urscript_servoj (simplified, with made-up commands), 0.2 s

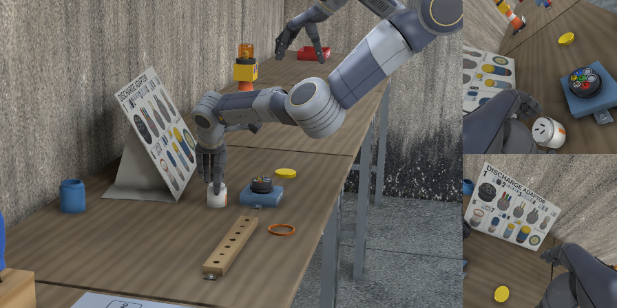R joints 43 66 -66 112 43 -98 49, 495 -163 1190, 0 0 -100, 100 0 0, 96, tips 15 -12 123, 21 106 124, 4 106 125, -13 107 122, -28 104 102. L joints 26 51 -68 46 81 -55 -62, 591 116 911, 0 0 -100, -42 91 0, 64, tips 15 -8 124, 21 -87 126, 4 -87 125, -12 -87 121, -27 -83 111. Torso joints 751. Base. Camera -191 1706 1494, 41 -87 -27, -90 -43 1
right: servoj([0.7555, 1.1593, -1.1440, 1.9623, 0.7532, -1.7114, 0.8573])
right: rq_move(0)
right: set_thumb([0.015, -0.012, 0.123])
right: set_index([0.021, 0.106, 0.124])
right: set_middle([0.004, 0.106, 0.125])
right: set_ring([-0.013, 0.107, 0.122])
right: set_little([-0.028, 0.104, 0.102])
left: servoj([0.4601, 0.8879, -1.1947, 0.8079, 1.4148, -0.9526, -1.0872])
left: rq_move(85)
left: set_thumb([0.015, -0.008, 0.124])
left: set_index([0.021, -0.087, 0.126])
left: set_middle([0.004, -0.087, 0.125])
left: set_ring([-0.012, -0.087, 0.121])
left: set_little([-0.027, -0.083, 0.111])
set_torso([0.751])
set_base([0.000, 0.000, 0.0000])

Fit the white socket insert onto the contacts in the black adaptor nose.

left: servoj([0.4494, 0.8747, -1.1874, 0.7818, 1.4185, -0.9379, -1.1134])
left: rq_move(126)
left: set_thumb([0.015, -0.017, 0.124])
left: set_index([0.021, -0.083, 0.126])
left: set_middle([0.004, -0.085, 0.125])
left: set_ring([-0.012, -0.085, 0.121])
left: set_little([-0.028, -0.087, 0.109])
set_base([0.000, 0.000, 0.0001])
